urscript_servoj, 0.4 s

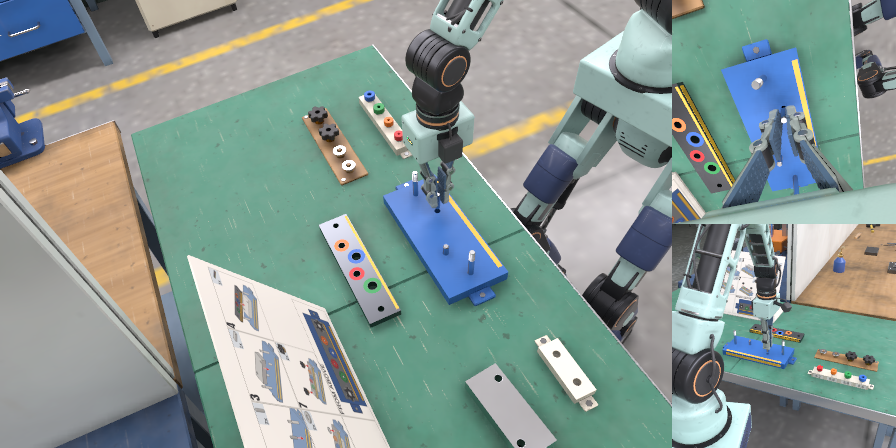R joints 24 28 15 111 -11 42 -78, 473 -86 69, 0 0 -100, -97 25 0, 9. Torso joints 328. Camera 927 397 841, -28 -56 -78, -79 59 -13
servoj([0.4102, 0.4829, 0.2665, 1.9440, -0.1834, 0.7408, -1.3575])
rq_move(239)
set_torso([0.328])

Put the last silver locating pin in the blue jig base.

servoj([0.4004, 0.5209, 0.2550, 1.9532, -0.1993, 0.6929, -1.3443])
rq_move(255)
